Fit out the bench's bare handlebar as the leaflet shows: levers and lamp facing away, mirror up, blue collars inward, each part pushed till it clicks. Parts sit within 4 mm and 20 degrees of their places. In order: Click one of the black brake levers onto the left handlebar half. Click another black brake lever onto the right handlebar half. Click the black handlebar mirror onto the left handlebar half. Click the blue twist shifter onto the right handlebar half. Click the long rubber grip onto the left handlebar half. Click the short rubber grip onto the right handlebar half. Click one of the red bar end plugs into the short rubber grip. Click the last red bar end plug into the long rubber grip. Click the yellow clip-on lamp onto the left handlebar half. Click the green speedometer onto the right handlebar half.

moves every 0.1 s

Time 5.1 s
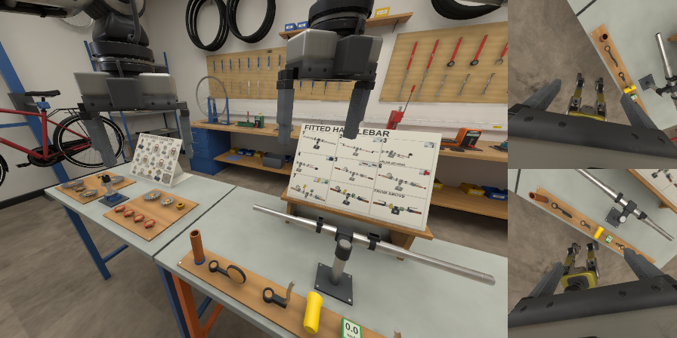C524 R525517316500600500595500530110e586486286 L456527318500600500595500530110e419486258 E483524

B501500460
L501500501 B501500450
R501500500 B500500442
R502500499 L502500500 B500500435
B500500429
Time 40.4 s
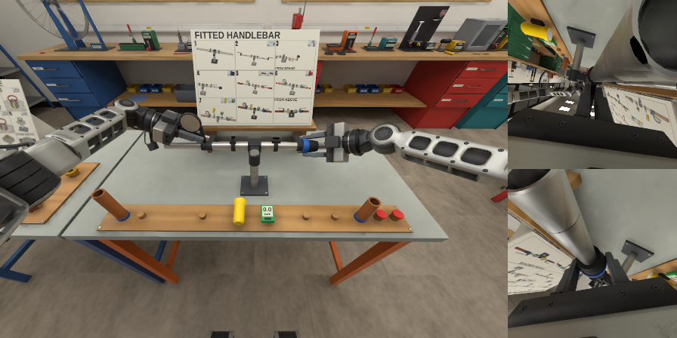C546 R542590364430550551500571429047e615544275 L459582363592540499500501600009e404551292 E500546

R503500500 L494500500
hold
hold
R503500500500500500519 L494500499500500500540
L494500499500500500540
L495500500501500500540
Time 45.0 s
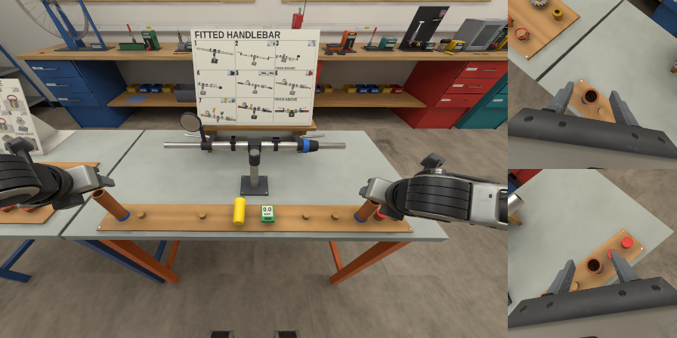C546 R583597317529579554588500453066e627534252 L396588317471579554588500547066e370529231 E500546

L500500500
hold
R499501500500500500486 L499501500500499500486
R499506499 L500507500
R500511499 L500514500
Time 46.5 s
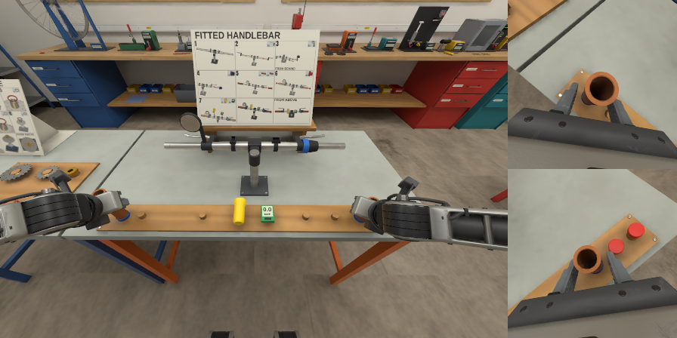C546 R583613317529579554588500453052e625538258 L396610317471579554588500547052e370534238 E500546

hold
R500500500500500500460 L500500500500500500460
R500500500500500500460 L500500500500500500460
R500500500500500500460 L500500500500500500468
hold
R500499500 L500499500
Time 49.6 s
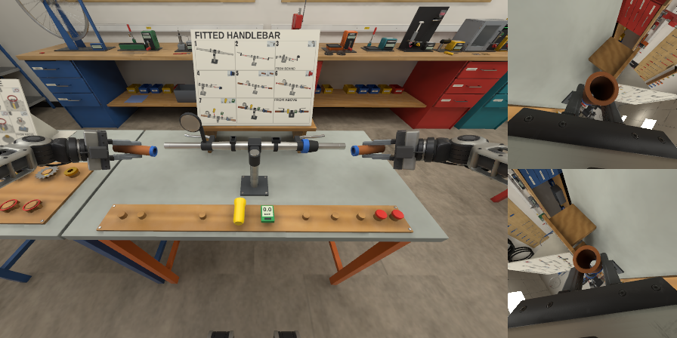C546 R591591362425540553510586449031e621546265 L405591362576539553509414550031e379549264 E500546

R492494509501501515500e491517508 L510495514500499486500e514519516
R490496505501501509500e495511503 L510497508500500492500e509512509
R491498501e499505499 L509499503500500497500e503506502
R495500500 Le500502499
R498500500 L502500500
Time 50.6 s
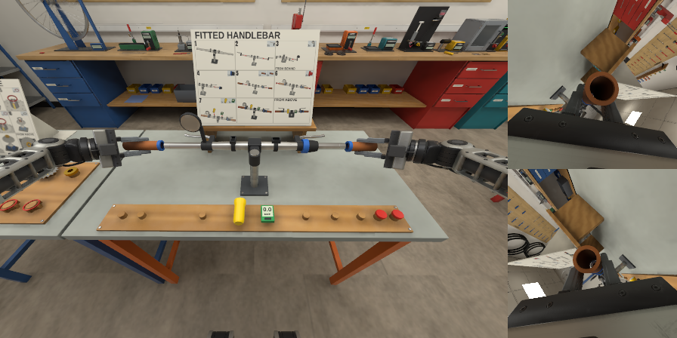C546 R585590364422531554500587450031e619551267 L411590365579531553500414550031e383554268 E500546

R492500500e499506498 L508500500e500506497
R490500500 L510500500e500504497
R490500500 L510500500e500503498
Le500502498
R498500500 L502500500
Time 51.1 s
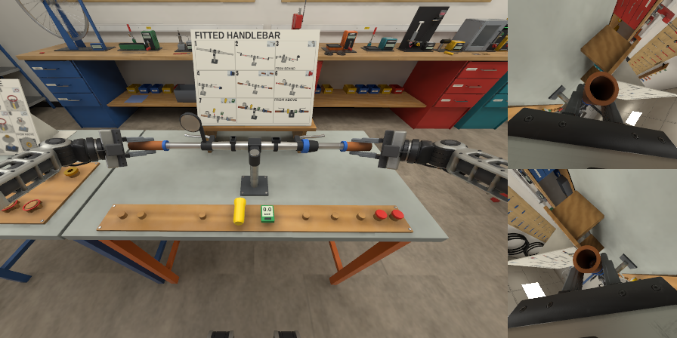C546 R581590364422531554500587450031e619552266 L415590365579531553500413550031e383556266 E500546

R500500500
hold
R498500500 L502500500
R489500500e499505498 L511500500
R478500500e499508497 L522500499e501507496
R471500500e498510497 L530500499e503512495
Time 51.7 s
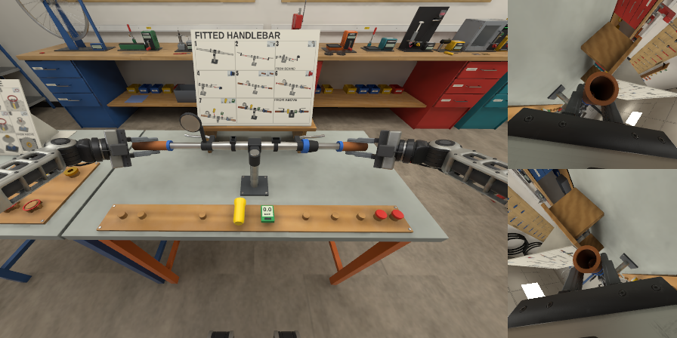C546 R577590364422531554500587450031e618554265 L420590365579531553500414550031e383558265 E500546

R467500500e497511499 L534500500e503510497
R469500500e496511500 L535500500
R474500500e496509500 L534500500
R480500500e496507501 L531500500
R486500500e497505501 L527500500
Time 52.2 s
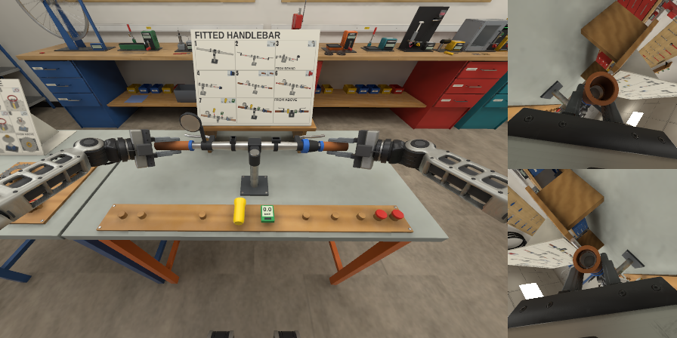C546 R561590364422531554500587450031e616559265 L438590365579531553500414550031e385561265 E500546

R489500500 L520500500
R487500500 L514500500
R482500499 L510500500
R478500500 L513500500
R477500500 L517500500
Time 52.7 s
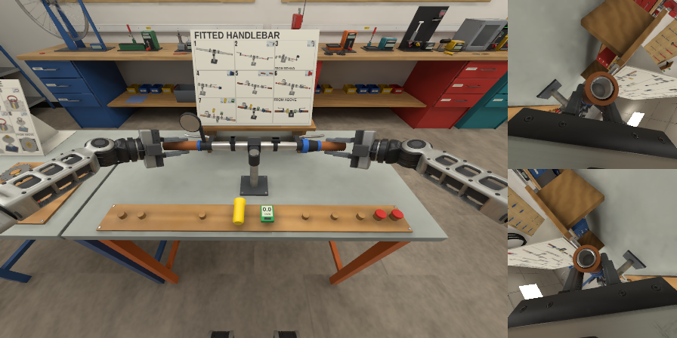C546 R560590365423532555500587450031e616560265 L443590365578531554500413550031e385561266 E500546

R478500500 L522500500
R485500499 L522500500
R492500499 L521500500
R498500500 L514500500
R502500500 L506500500
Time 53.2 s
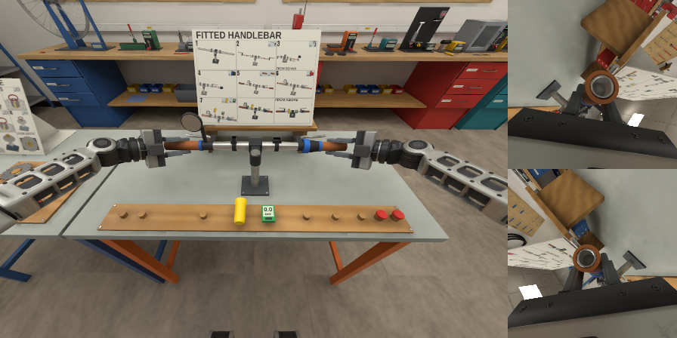C546 R561590364423532556500587450031e617560264 L445590365578532555500413550031e386561266 E500546

R503500500 L499500500
R504500500500497502500 L495500500
L494500500
hold
hold
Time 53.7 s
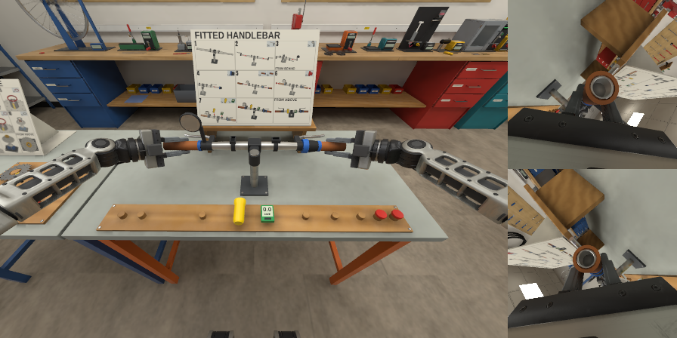C546 R560590365422531554500587450031e616560265 L444590365578531554500413550031e385562266 E500546

R506500499500499500521 L495500500499501499521
hold
hold
R500500500
R503499498 L495498497500501500500
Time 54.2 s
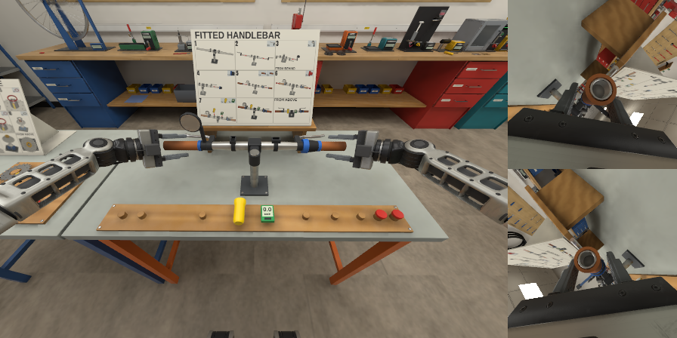C546 R562590364422531554500587450052e616560264 L442590365579531553500414551052e385562265 E500546

R509496493 L486494490
R515492486500499498500 L485491483501503503500
R516488479500498494500 L493490479503508508500
R513488476501496490500 L503490480505511512500
R505491476501494486500 L511491482505512513500
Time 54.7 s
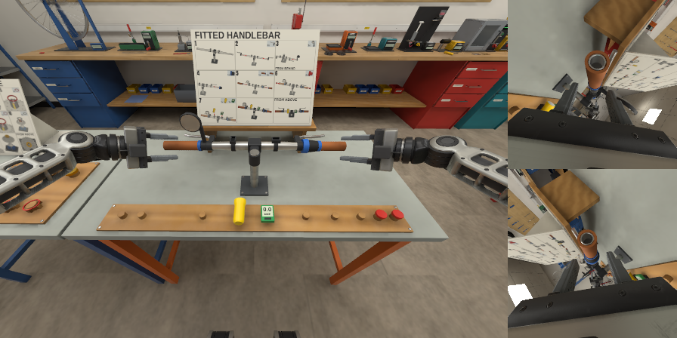C546 R569585355423539551512587451052e622553257 L439585355580539545517412545052e380556260 E500546

R503495477501493484500 L515493483504513513500
R508501479501494483500 L517496484505513514500
R515508481501495483500 L520497484506511515500
R519512482500496482500 L522499484506510515500
R521514482500497482500 L524500484506509515500
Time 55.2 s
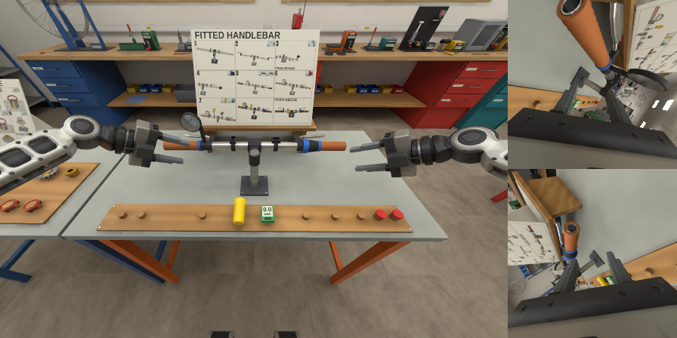C546 R576588344436562545544578455052e627543250 L450583347575557534549418529052e379551262 E500546

R523516483500497482500 L527503484507509515500
R525518483500497482500 L529505484508508516500
R525517483500497482500 L531507484508506516500e504493512
R524516483500498482500 L533508484508505516500e507495516
R524515483499499482500 L533508485509505516500e512502519
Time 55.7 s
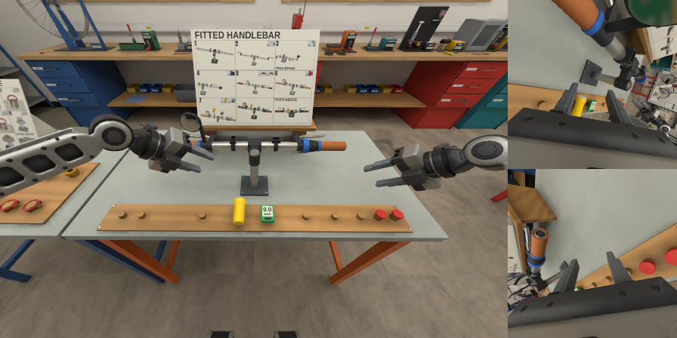C546 R589597334458580543570558458052e629537243 L467586338559573535574434510052e381548268 E500546

R523514484499499482500 L534509485508505517500
R522513484500499481500 L534508486508505517500
R520512483500499481500 L534507486507505517500
R519509483500500482500 L534507485506505517500
R519508483500500482500 L535507485506505518500
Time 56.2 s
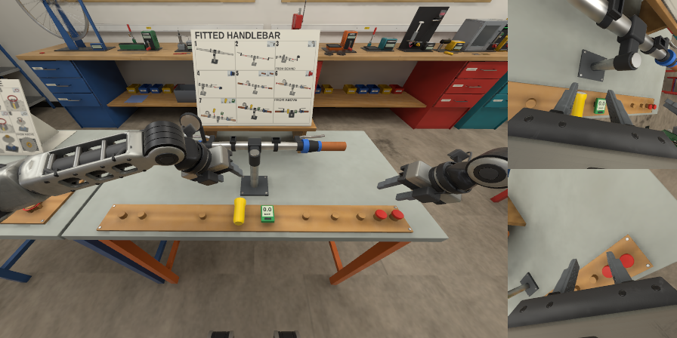C546 R600603325488590542586531459052e630532238 L485591330538584540592461495052e394552283 E500546

R518508483500501482500 L535506485506505518500
R516507484500501482500 L534505486505505518500e550497534
R514505485500501483500 L532505486504505517500e553494530
R513504487500501486500 L530504487503504516500
R510502490500501489500 L528503488503504515500
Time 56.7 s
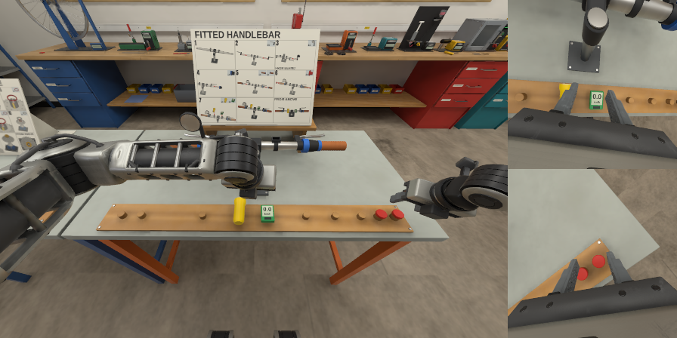C546 R608606317516589542590504458052e630529235 L503593322513588545599493485052e421551300 E500546

R505501494500500493500 L521502491502503511500
R502501498
L501501499
hold
hold
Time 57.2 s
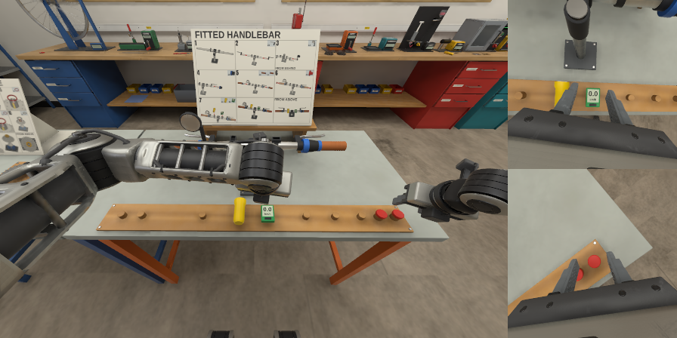C546 R609606316520588542591500458052e630528235 L507594321508588546599500483052e431550303 E500546

R500509500500500500492
R499517500
R499520500
R500517500
R500513500
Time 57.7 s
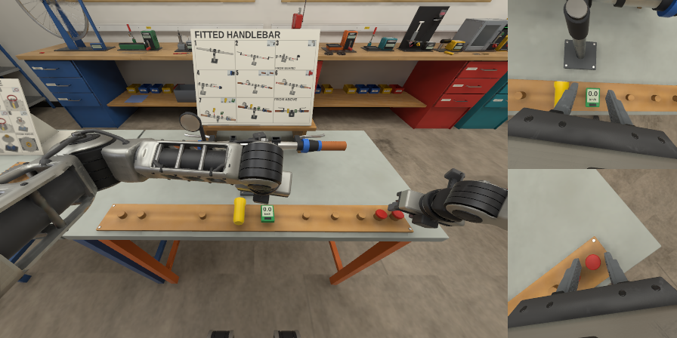C546 R609614316520589542591500458044e630532237 L507594321508588546598500483052e431550303 E500546

R500508500
R500504500
hold
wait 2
R500500500500500500460
R500500500501500500460
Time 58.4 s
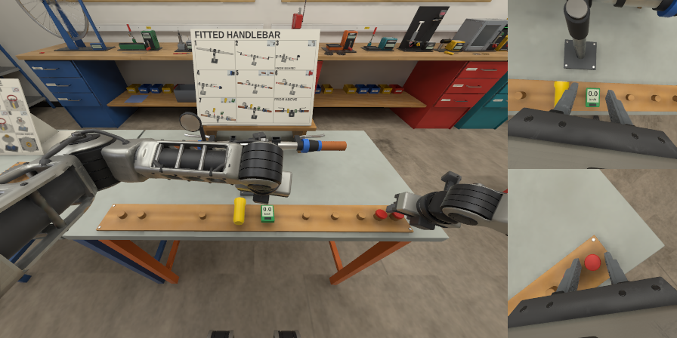C546 R609616316520588542591500458035e630533238 L507594321508588546599500483052e431550303 E500546

R500500500501500500465
hold
R500496500
R500489500
R500482501
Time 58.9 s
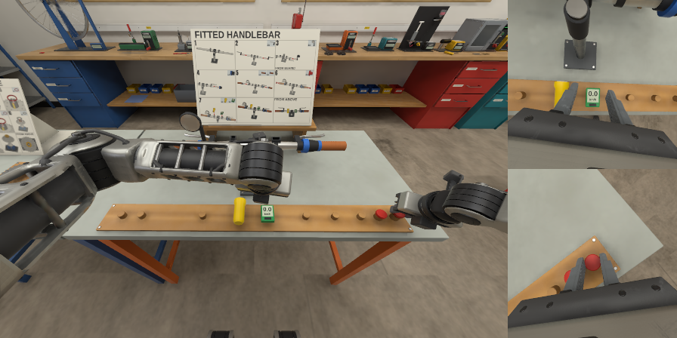C546 R609614316520588543591501458028e630532237 L507594321508588546599500483052e431550303 E500546

R499478501499500502500
R497480504499500507500
R496485507500500513500
R494488510500500518500
R493490511500500520500
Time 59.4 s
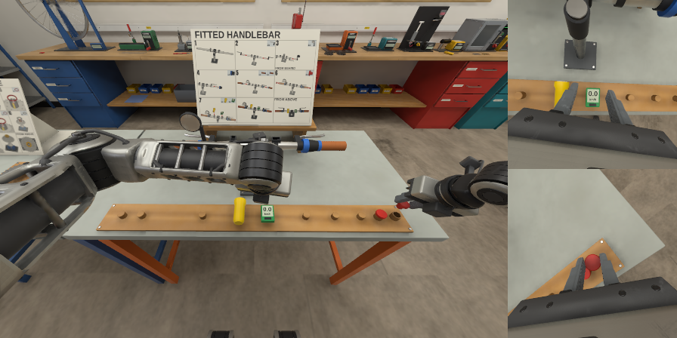C546 R607604319504591542589516457028e630527234 L507594321508588546599500483052e431550303 E500546

R493491511501500519500
R493491511501500519500
R493491511500500520500
R492491511500500520500
R492490510500500519500
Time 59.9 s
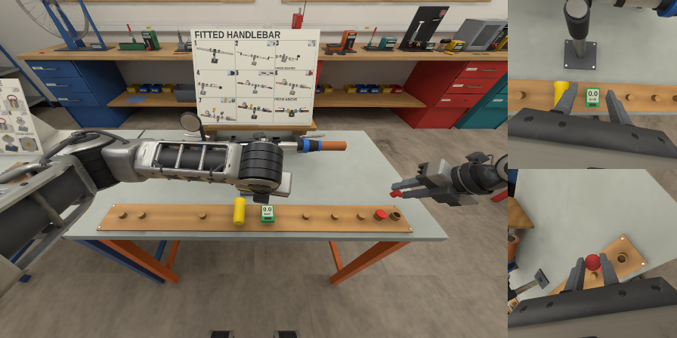C546 R603599325471586543577547457028e630528234 L507594321508588546598500483052e431550303 E500546

R493490510500500519500
R493490511500500520500
R493489511500500520500
R494489511501500519500
R494488510501500519500
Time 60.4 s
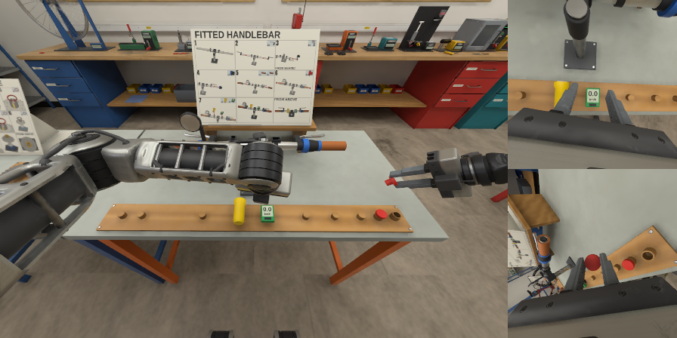C546 R600593331442570543555572458028e630533239 L507594321508588546599500483052e431550303 E500546

R494489510500500520500
R494489511500500519500
R495488511500500519500
R495487510500500519500e497511516
R495488510500500519500e496512515
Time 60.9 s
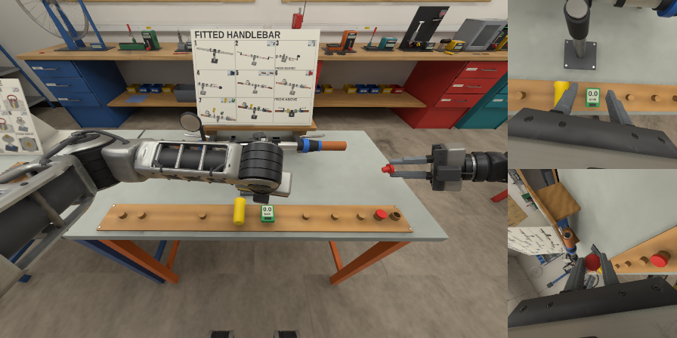C546 R597587336421544543526587458028e628540246 L507594321508588546598500483052e431550303 E500546

R495488511501500518500e495518514 L500500500
R496491509500500516500e494522512
R498491507500500514500e493522507
R499494505500500510500
R499498502
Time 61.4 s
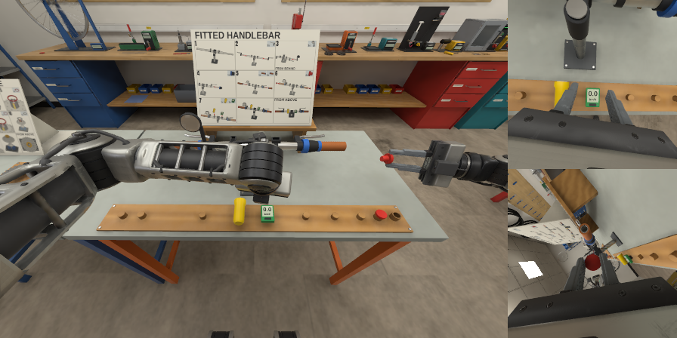C546 R595582341412521543501591458028e625550251 L507594321508588546598500483052e431550303 E500546

R499498501500500501500
hold
R500500500
B500500497
B500500487
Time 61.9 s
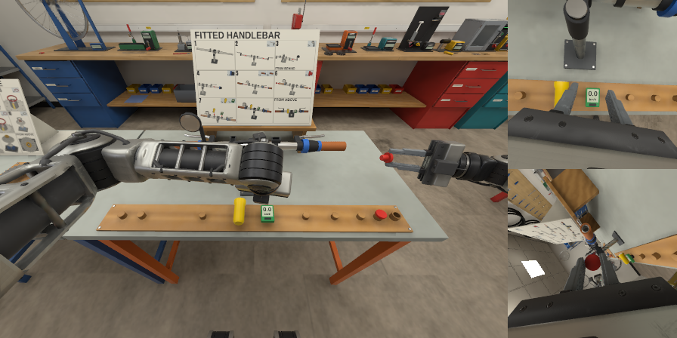C546 R595582341412520543500591458028e625550251 L507594321508588546599500483052e431550303 E500546

B500500472
R501500499 L501500500 B500500457
R502500499 B500500445
B500500437
L501500500 B500500431
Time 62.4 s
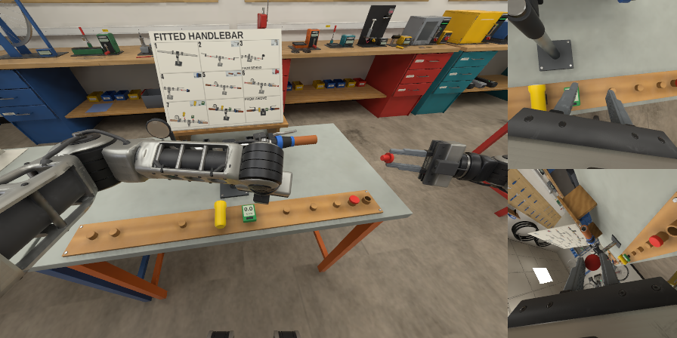C546 R596582341412520543500591458028e625550251 L507594321508588546598500483052e431550303 E500546

R500500499 B500500429
B500500430
R500500500 B500500434
B500500442
B500500453
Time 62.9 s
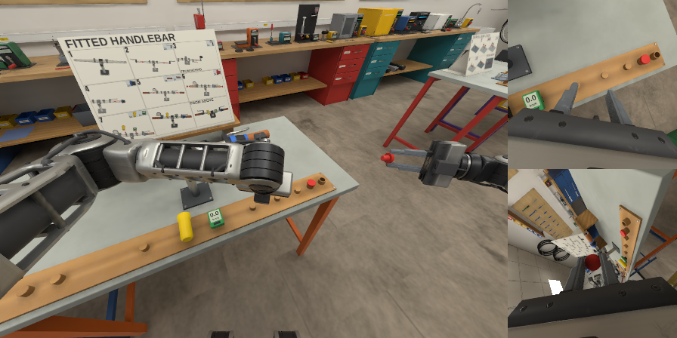C546 R596582341412520543500591458028e625550251 L507594321508588546599500483052e431550303 E500546

L499500500 B500500466
R499500501 B500500480
R498500501 L499500500
R498500501 L499500500
hold
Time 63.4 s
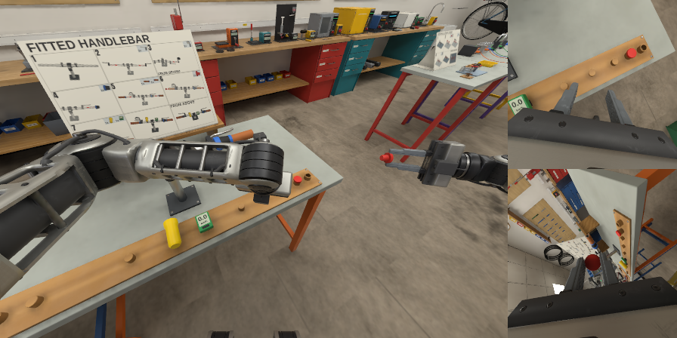C546 R595582341412520543500591458028e625550251 L507594321508588546599500483052e431550303 E500546

hold
hold
L511504510500501500500
L523509522500502500500
L531512529500503500500
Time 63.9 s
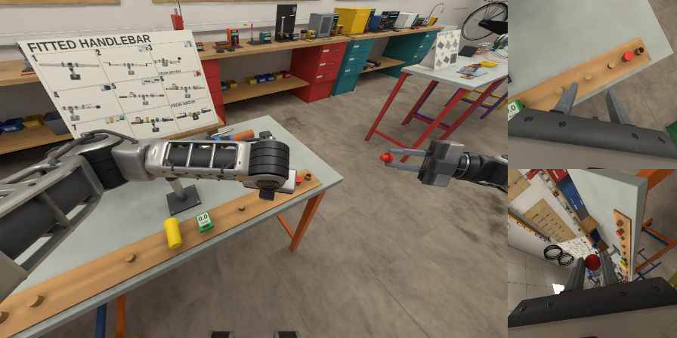C546 R595582341412520543500591458028e625550251 L512596325509588546598500482052e435551303 E500546

L535513532500504500500
L536513533500504500500
L536513533501504499500
L534513531501504499500
L531511528500504500500
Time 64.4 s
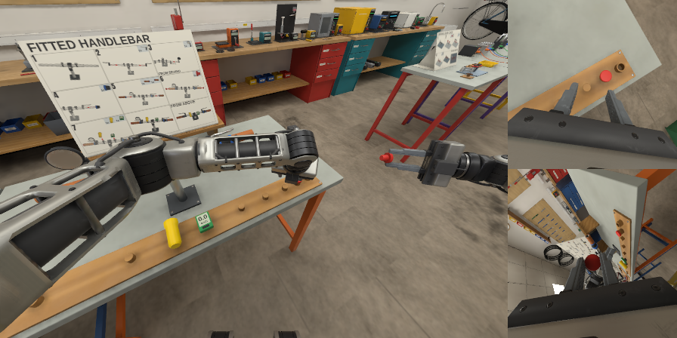C546 R595582341412520543500591458028e625550251 L530603343511589545597500475052e453552303 E500546

L525509524500503500500e530496495
L520507518501502499500
L511503510
L504501503
hold
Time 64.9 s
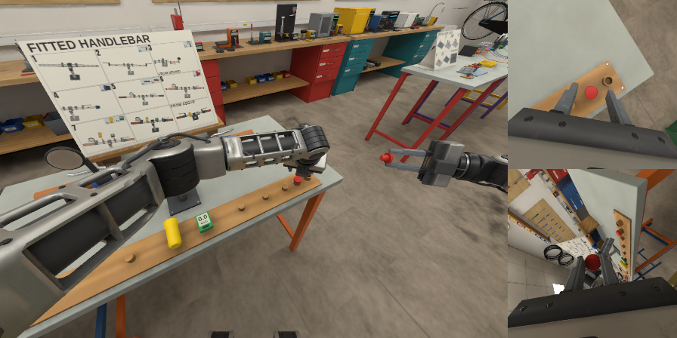C546 R595582341412520543500591458028e625550251 L539606351513588545596500472052e464552301 E500546

hold
L501509500500501500492
L502517499
L501519499
L501516500
